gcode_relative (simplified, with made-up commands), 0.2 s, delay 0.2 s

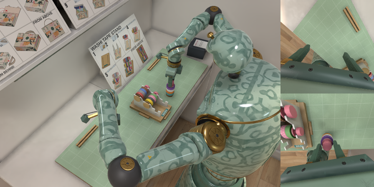R 403 -152 115, 0 0 -100, 19 -98 0, 38. L 448 320 177, -1 0 -100, 57 -82 -1, 110. Base. Camera 36 753 1048, 36 -58 -73, -85 -53 0

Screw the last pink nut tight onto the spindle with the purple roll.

T1 G91 G1 X0.0 Y0.0 Z0.0 A0.0 B0.0 C0.3 S0.1
